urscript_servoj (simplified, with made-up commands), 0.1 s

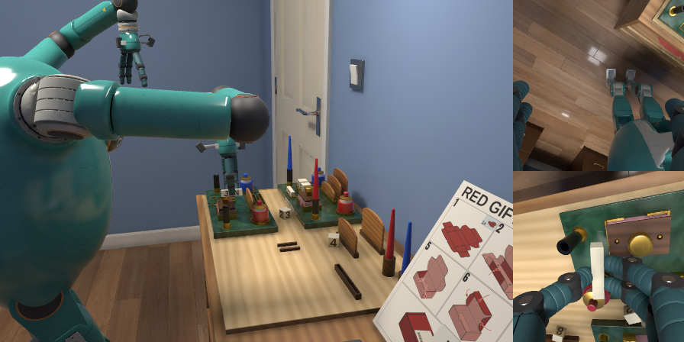R joints 77 53 -66 108 84 -100 15, 412 -185 124, -6 -17 -98, 57 80 -18, 7, tips 0 -13 145, 12 12 146, -12 11 147. L joints 97 78 -50 111 -63 112 -27, 358 254 383, 0 -1 -100, 0 -100 1, 126, tips 0 75 145, 12 -74 147, -12 -74 147. Torso joints 485. Base. Camera -181 -1047 507, 59 75 -31, 78 -62 -3
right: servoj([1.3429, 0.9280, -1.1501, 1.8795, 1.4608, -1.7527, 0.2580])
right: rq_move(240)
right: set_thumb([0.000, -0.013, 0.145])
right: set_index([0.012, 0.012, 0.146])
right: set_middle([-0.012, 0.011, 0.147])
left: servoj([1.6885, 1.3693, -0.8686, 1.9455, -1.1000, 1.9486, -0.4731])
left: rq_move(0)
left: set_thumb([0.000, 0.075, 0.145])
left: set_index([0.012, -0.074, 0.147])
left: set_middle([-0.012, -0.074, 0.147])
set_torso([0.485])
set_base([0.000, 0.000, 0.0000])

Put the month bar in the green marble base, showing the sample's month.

right: servoj([1.4029, 0.8466, -1.1995, 1.8816, 1.4097, -1.7457, -0.0324])
right: rq_move(255)
right: set_thumb([0.000, -0.003, 0.141])
right: set_index([0.012, 0.004, 0.144])
right: set_middle([-0.012, 0.002, 0.144])
left: servoj([1.6920, 1.3711, -0.8663, 1.9467, -1.0981, 1.9494, -0.4715])
